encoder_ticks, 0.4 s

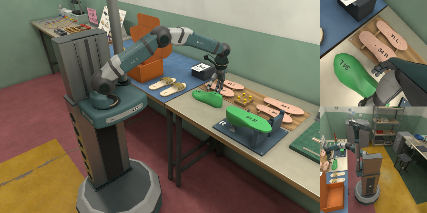R joints -70 53 62 65 -19, 263 556 65, -1 -61 -80, 1 80 -61, 75, tips 15 1 124, 24 92 125, 7 92 125. Torso joints 540. Base. Camera 994 -407 748, -65 52 -55, 64 77 -4
1256,2647,2757,2792,1828,75,15,1,124,24,92,125,7,92,125,540,0,0,2048

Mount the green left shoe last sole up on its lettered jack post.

1259,2649,2798,2747,1825,62,15,9,124,24,84,125,7,85,125,540,0,0,2048
